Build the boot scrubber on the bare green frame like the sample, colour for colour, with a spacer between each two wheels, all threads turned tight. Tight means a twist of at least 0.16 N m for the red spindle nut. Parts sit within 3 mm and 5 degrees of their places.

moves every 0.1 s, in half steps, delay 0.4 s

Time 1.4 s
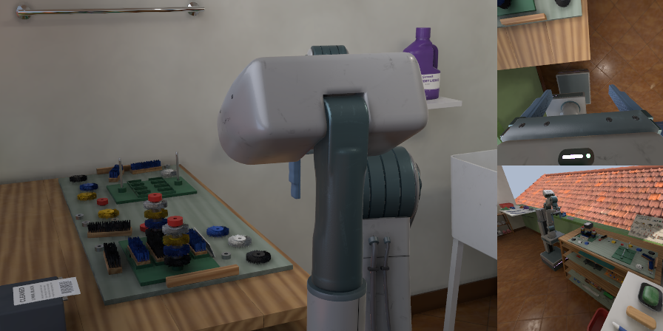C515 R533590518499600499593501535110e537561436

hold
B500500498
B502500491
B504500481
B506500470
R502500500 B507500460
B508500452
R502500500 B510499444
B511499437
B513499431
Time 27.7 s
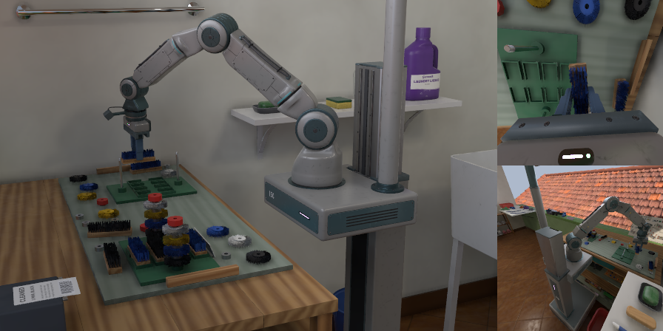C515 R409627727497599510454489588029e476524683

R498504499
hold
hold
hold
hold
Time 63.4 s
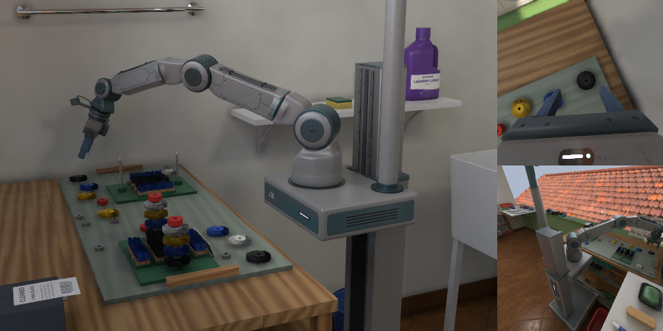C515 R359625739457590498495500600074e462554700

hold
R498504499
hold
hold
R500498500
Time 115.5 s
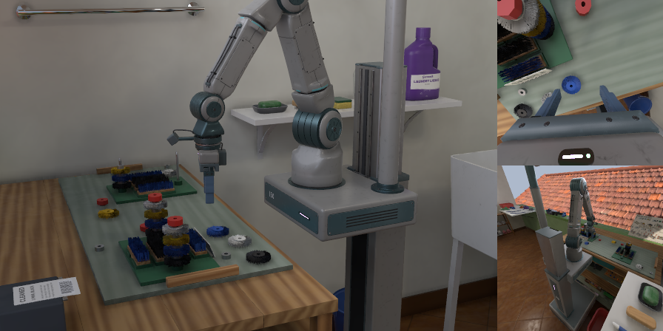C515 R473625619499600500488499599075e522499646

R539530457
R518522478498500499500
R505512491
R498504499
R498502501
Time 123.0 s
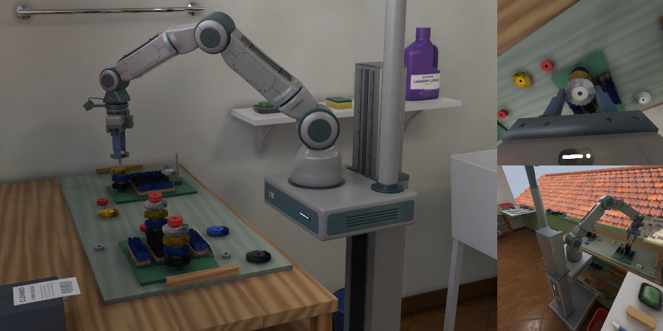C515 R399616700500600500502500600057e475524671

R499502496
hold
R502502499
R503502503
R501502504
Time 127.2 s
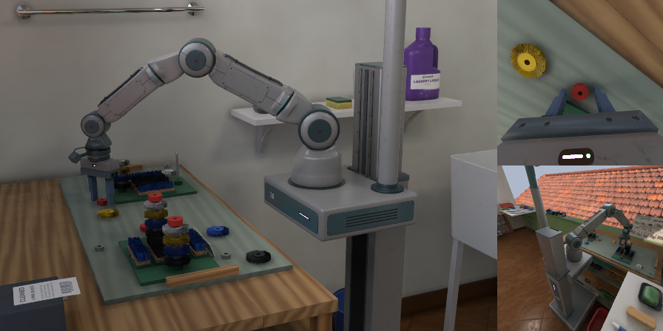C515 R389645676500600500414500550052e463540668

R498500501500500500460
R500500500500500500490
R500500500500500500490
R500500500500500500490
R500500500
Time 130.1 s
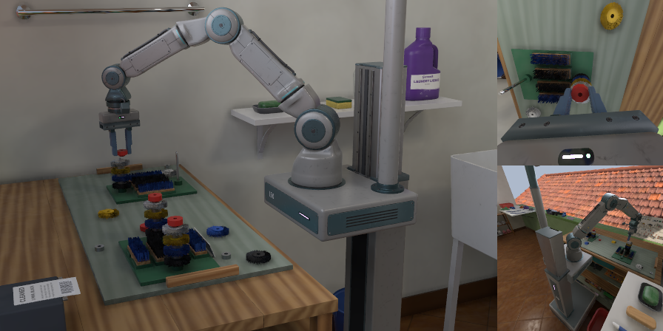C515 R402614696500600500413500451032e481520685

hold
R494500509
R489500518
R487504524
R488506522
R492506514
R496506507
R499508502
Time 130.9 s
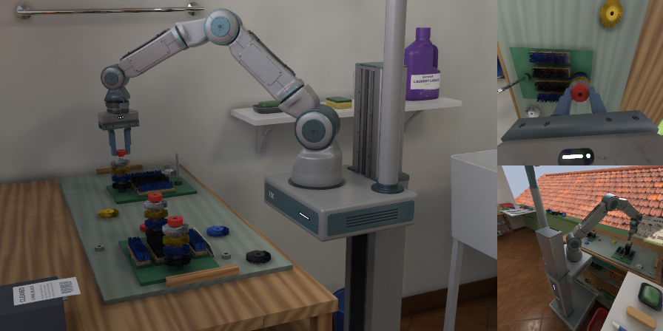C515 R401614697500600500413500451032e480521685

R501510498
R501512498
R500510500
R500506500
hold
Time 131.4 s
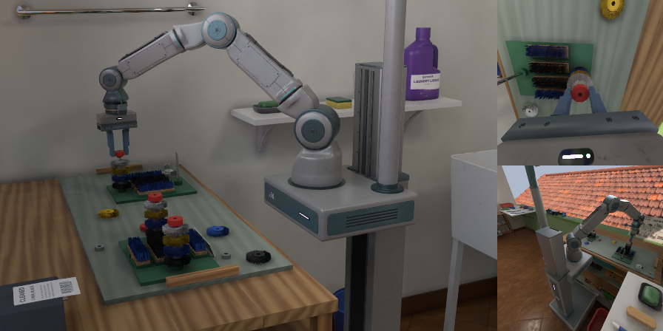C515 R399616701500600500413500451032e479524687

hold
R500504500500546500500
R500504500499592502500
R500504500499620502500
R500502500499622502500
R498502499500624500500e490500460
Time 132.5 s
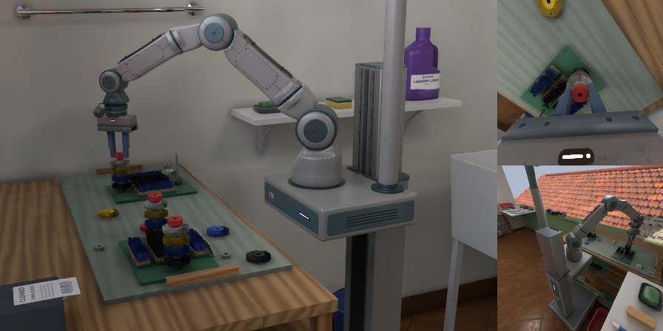C515 R399617700501600500408501540032e477524680

R498502501501622502500
R499502502500622500500
R499500502499622502500
R499500502501622502500
R500500500501622502500
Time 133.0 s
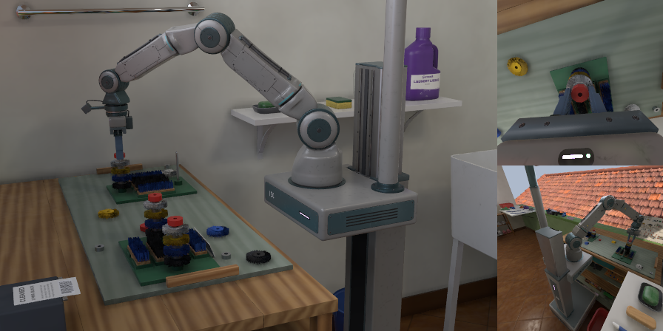C515 R399617700500600500489501599032e475524672

R500500500499622502500
R500500500499622502500
R500500500499620502500e489520464
R500500500501620502500
R500498500501622502500
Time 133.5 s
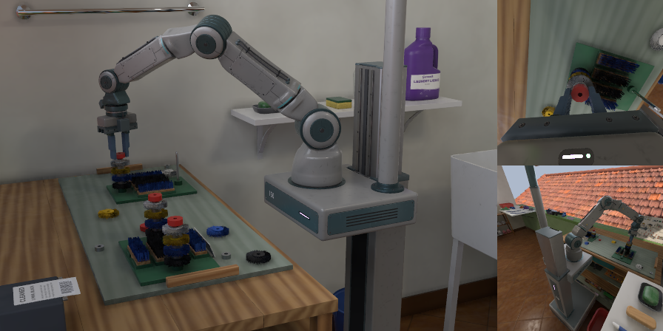C515 R399617700500600500581500559032e473526664

R500496500501622502500
R500496500501622502500
R500494500501620502500
R502492501501612502500
R502492501501574502500
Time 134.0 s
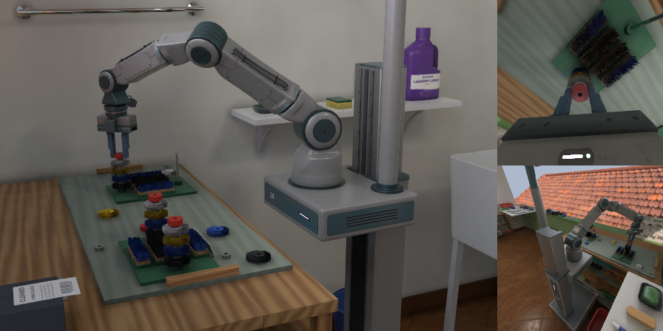C515 R399617700500600500595500470032e470531656

R502492501502532501500
hold
hold
R502492501502500501510
R502492501502500501509
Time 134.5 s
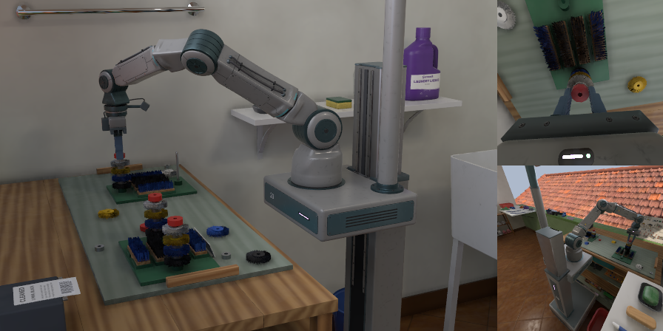C515 R399618700500600499522499402032e468535650

hold
hold
R500504500500492500500
R500502500500454500500
R500500500501410498500
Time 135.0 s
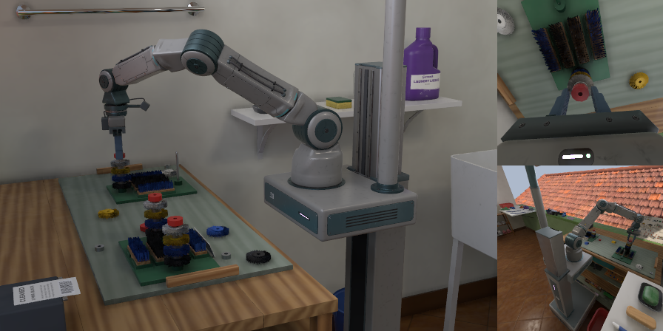C515 R399616701499600500519500402041e468535650

R500500500501384498500
R500502500499380498500e508482525
R500500500499380498500
R500502500501380498500
R500500500500378500500
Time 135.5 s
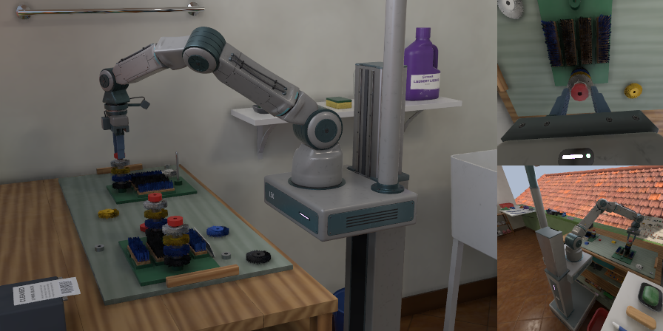C515 R399616700500600500547500412041e469533652

R502500501500378500500
R499500502501380498500
R500502500501380498500
R498500499501380498500
R500500500499378498500
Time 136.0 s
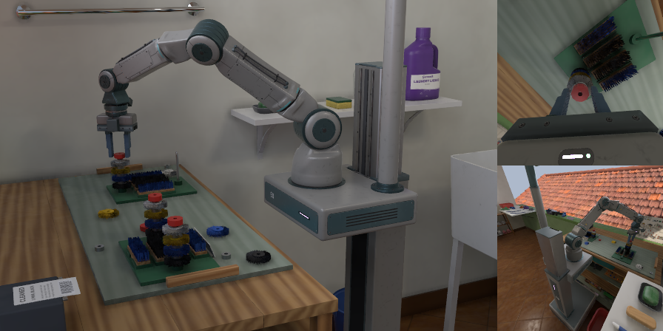C515 R399617700500600500600500496041e471529659

R500500500501378498500
R500500500501380498500
R500500500500380500500
R500502500500380500500e505496526
R500502500501378498500
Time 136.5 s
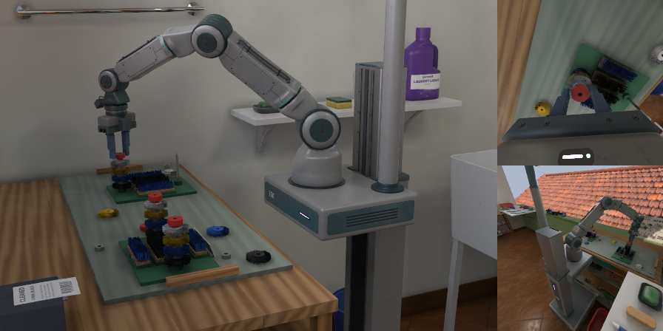C515 R399617700500600500553500585041e473526667

R500500500501378498500
R500500500501380498500
R501500502500380500500
R500500500500380500500
R500500500500378500500
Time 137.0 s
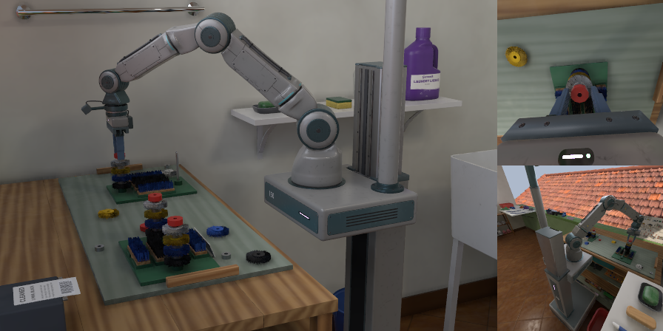C515 R399617700500600500453500588041e475524674

R500502500501378498500
R500502500501380498500
R500500500501380498500
R500500500500388500500
R500500500500426500500
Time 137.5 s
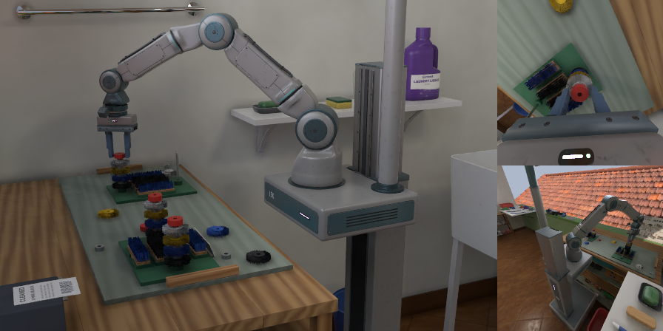C515 R399617701500600500400500503041e477523683

R500500500500468500500
hold
hold
hold
R500500500500502500460
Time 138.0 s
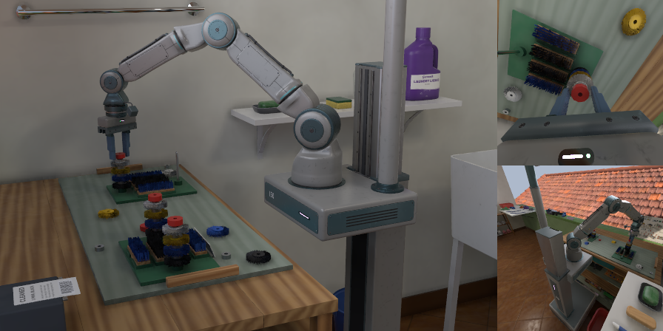C515 R399617701500600500438500422041e479524690

hold
R500500500500500500500
hold
R500500500500524500500
R500500500500570500500
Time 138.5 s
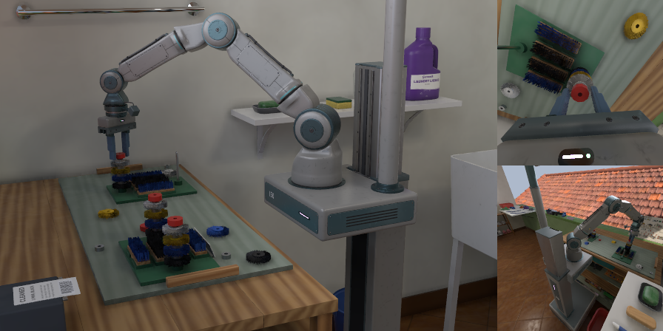C515 R399617701500600500440500420033e479524690

R500500500500606500500
R501500498499620502500
R501500498499620502500
R501500498499620502500
R501500498499620502500e492500461
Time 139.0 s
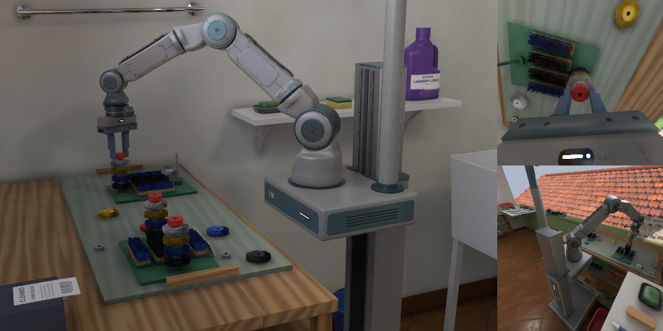C515 R399617701500600500419500441033e478524689

R498500499499622502500
R498500499501622502500
R498500499501620502500
R498500499501620502500
R498500499501622502500
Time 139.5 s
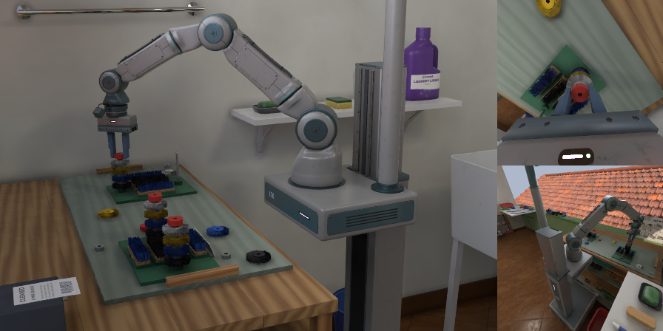C515 R399617701501600500408501540033e477524681

R498500499501622502500
R498500501501620502500
R498500501501620502500
R498500501501622502500
R498500501501622502500
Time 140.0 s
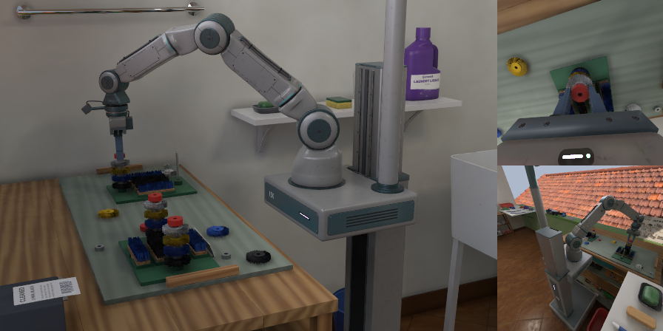C515 R399618700501600499490501599033e475525673

R498498501502620501500
R498498501501620502500
R499498502501622502500
R499498502501622502500
R499498502501622502500e489520464
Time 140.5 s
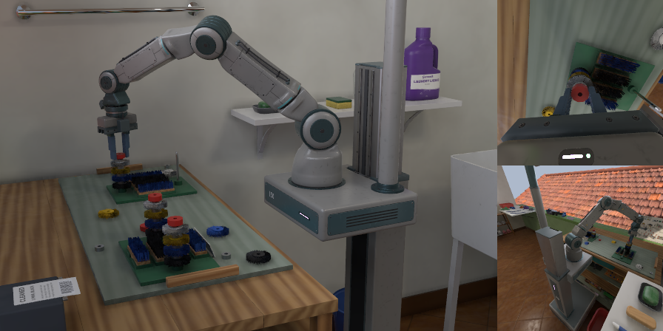C515 R399618700500600500581500559033e473527665

R499498502501620502500
R501498502501620502500
R502498501501622502500
R502498501501622502500
R502498501502596501500
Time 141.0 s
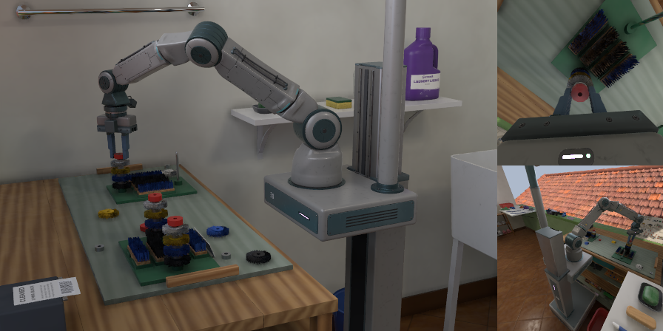C515 R399618700501600499595499469033e470531657

R502498501502552501500
hold
hold
hold
R502498501502500501510
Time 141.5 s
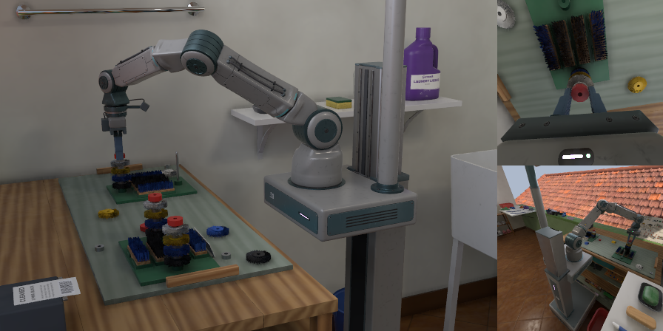C515 R399618700500600499522499402033e468536650

R502498501502500501509
hold
hold
R500500500500474500500
R502500501501432498500
R502500501501398498500
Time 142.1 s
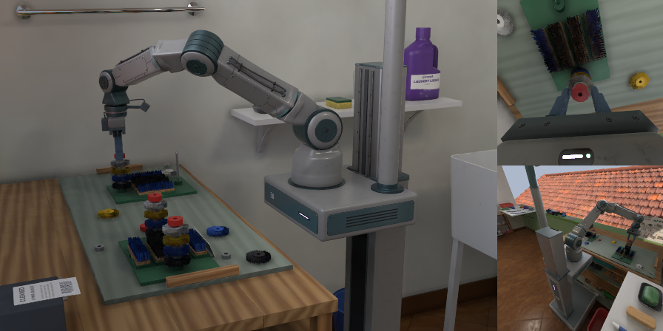C515 R399618701500600500519500402042e468536650

R500500500501386498500e506482522
R500500500501384498500
R498500499500384500500
R499500502498384499500
R499500502499384498500
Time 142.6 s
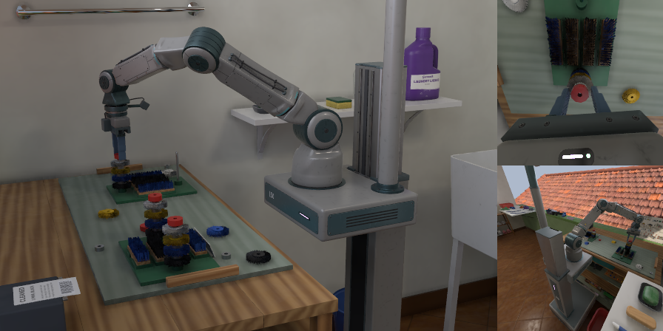C515 R399618700500600500555500416042e469534652

R500500500501382498500
R501500498501382498500
R502498501500384500500
R499500502500384500500e508492525
R500500500501384498500
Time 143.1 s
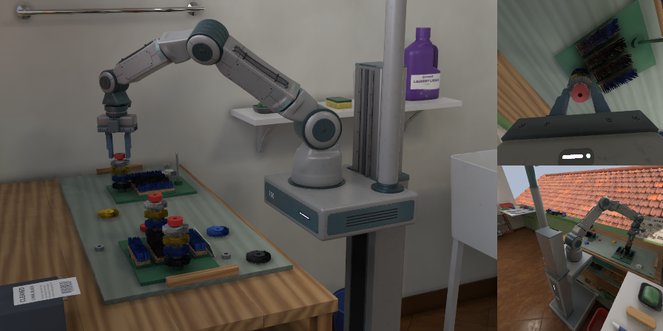C515 R399618701500600500600500501042e471529660

R501502498501384498500
R500498500501384498500
R499498502501384498500
R500500500501384498500
R500502500499384498500
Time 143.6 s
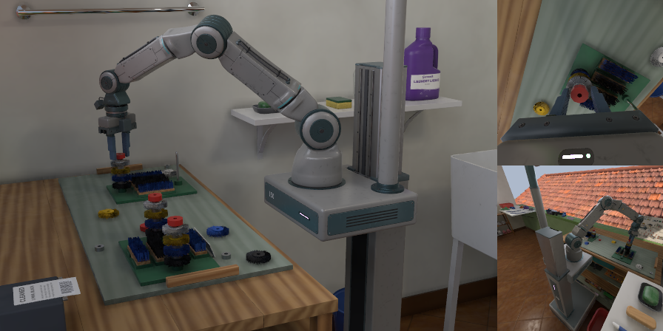C515 R399618700500600500552500586042e473526666

R500500500498384499500
R500500500500384500500
R500500500500384500500
R500500500501382498500
R499500502501384498500
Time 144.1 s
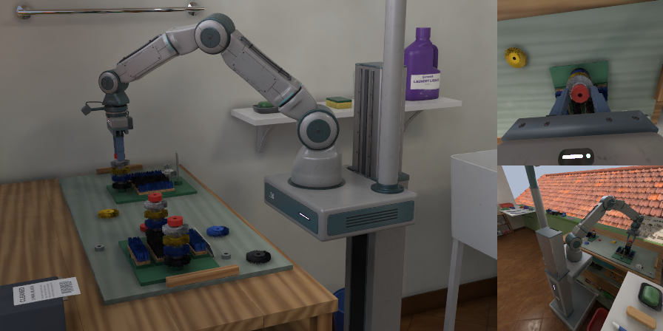C515 R399618700500600500455500590042e475524674

R500500500500384500500
R500500500500384500500
R500500500500384500500
R500500500500408500500
R500500500500450500500
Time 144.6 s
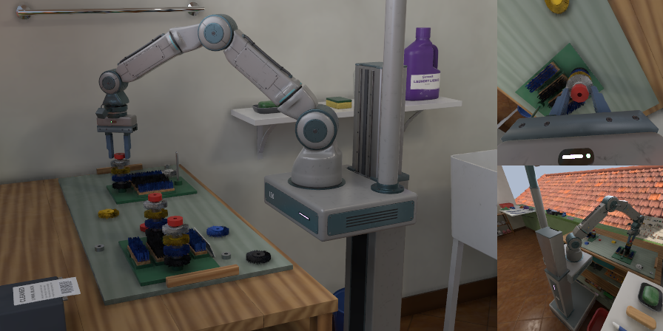C515 R399618701501600500400501510042e477524682

hold
hold
hold
R500500500500500500460
hold
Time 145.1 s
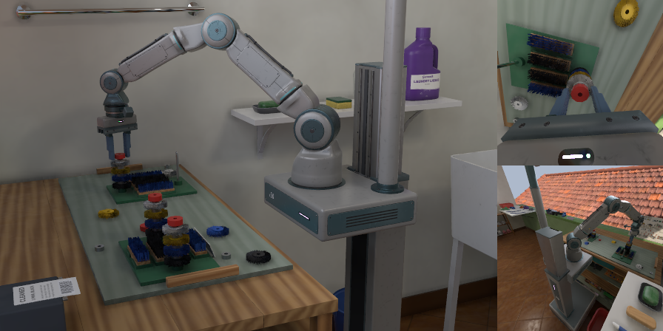C515 R399618701500600500425500434042e478524689

hold
hold
hold
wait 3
R500500500500524500500
R500500500500568500500
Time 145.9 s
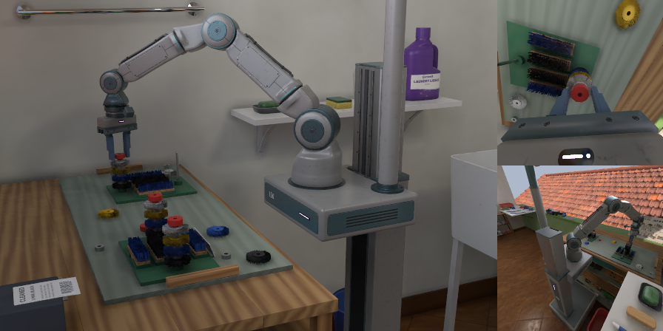C515 R399618701500600500425500433034e478524689

R500500500500602500500
R500500500499616502500e492496462
R501500498499618502500
R500498500499618502500
R498498499499616502500
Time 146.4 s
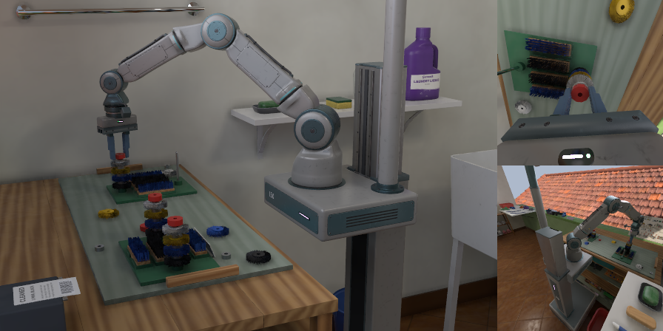C515 R399618701500600500414500449033e478524688

R498498499501616502500
R498498499501616502500
R498498499501618502500
R498498499501618502500
R498498499501618502500
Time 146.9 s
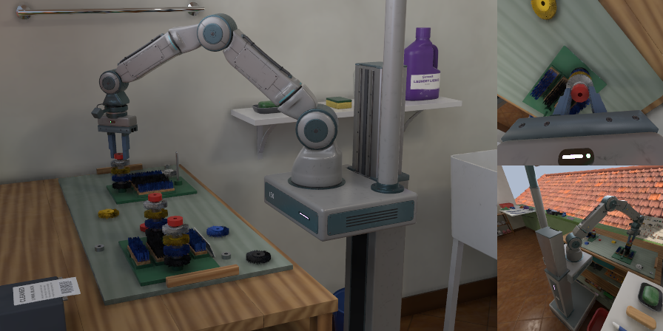C515 R399618701501600500411501546033e476524679

R498498501501616502500
R498498501501616502500
R498498501501616502500
R498498501501618502500
R498498501501618502500
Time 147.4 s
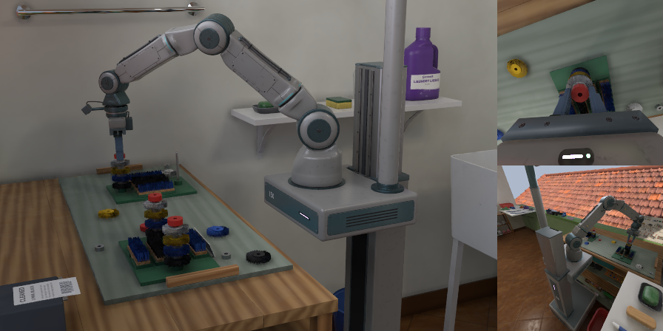C515 R399618700501600499492501600033e474525672

R498498501502618501500
R499498502502618501500e490516462
R499498502501616502500
R499498502502616501500
R499498502502618501500
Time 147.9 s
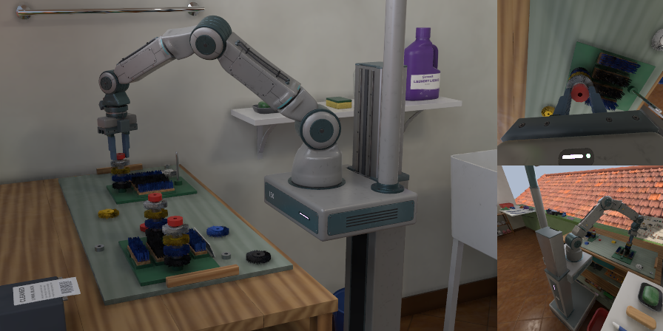C515 R399618700500600499580500560033e473527665

R501498502501618502500
R501498502501618502500
R501498502502616501500
R501498502502616501500
R502496501502592501500
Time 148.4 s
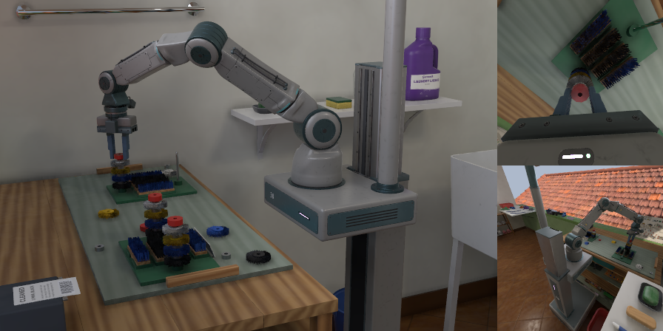C515 R399618700500600499593499464033e470531656

R502496501502550501500
R502496501502516501500
hold
hold
R502496501502500501510
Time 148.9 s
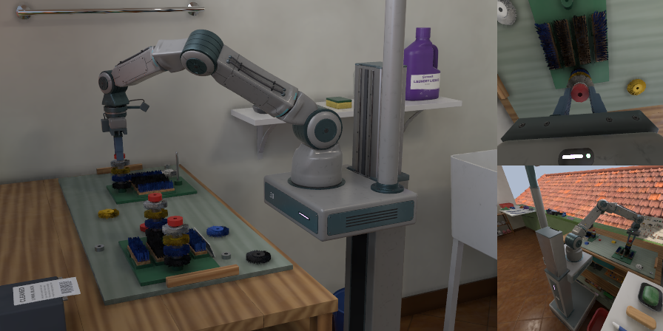C515 R399618700500600499524499403033e468536650

R502496501502500501508
hold
hold
R500502500500492500500
R502502501500452500500e503494505
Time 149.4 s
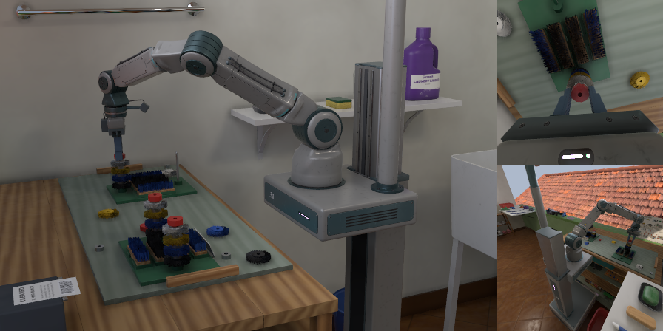C515 R399618701500600499517499401037e467536650

R502500501500410500500
R500500500501384498500
R500498500501380498500
R499500502501380498500
R500500500498380499500
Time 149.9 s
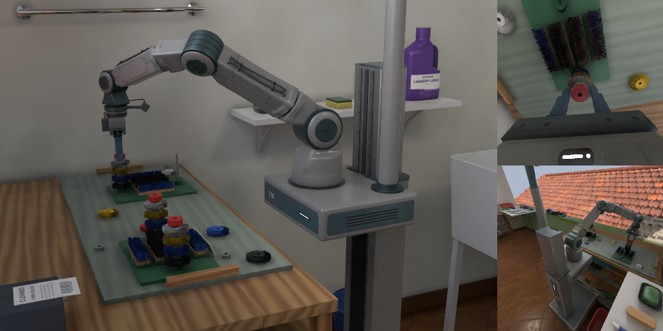C515 R399618701500600500528500404041e468536650

R500500500499378498500
R500500500501378498500
R500500500500380500500e508488525
R500500500500380500500
R499500502501380498500
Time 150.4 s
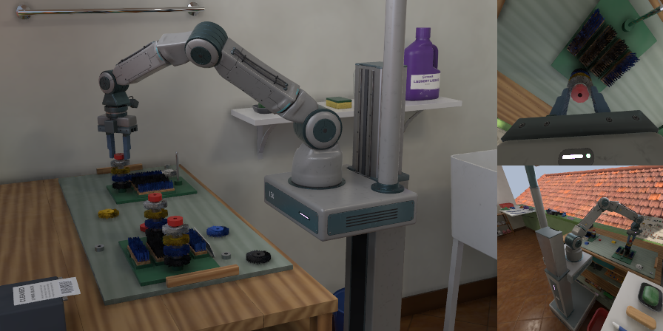C515 R399618700500600500596500473041e470530657

R500500500501378498500
R500500500501378498500
R500500500501378498500
R500498500501380498500
R500500500499380498500
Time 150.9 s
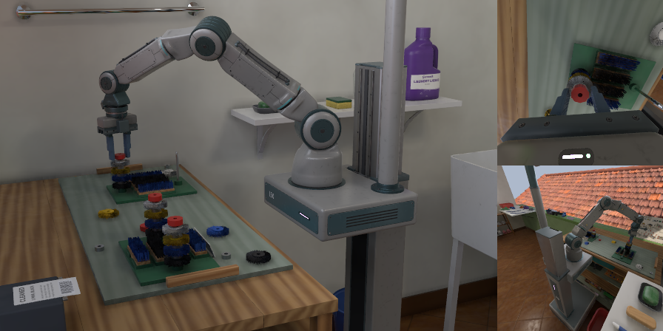C515 R399618700500600500571500570041e473527664

R500500500498380499500
R500500500500380500500
R500500500500380500500
R500500500501378498500
R500500500501378498500
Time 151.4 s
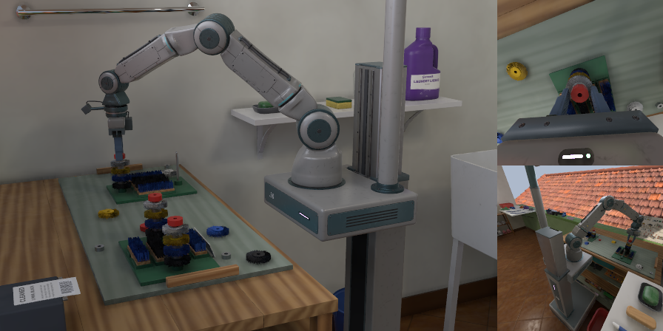C515 R399618700500600500475500597041e475525673

R500500500500378500500
R500500500500380500500
R500500500500380500500
R500500500501380498500e504502524
R500500500500386500500
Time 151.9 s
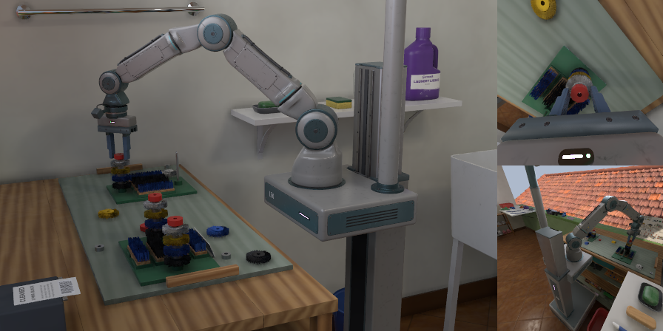C515 R399618701500600500403500526041e477524681

R500500500500426500500
R500500500500468500500
hold
hold
hold
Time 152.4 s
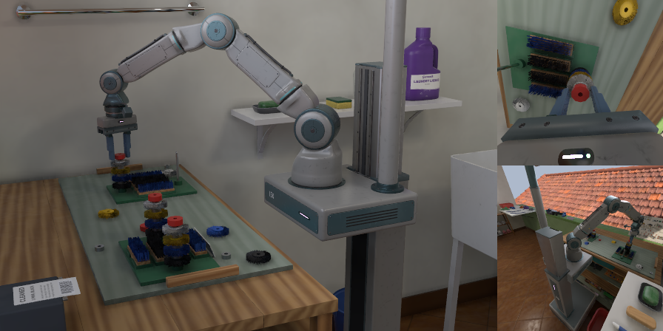C515 R399618701500600500428500431041e478524688

R500500500500502500460
hold
hold
hold
R500500500500524500500
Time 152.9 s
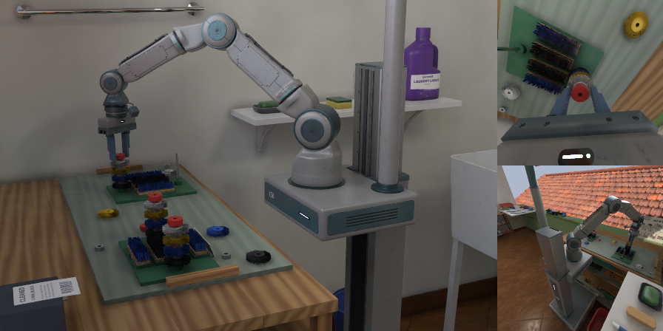C515 R399618701500600500439500421041e478524690

R500500500500570500500
R500500500499606502500
R500500500499620502500
R500500500499620502500
R500500500499620502500
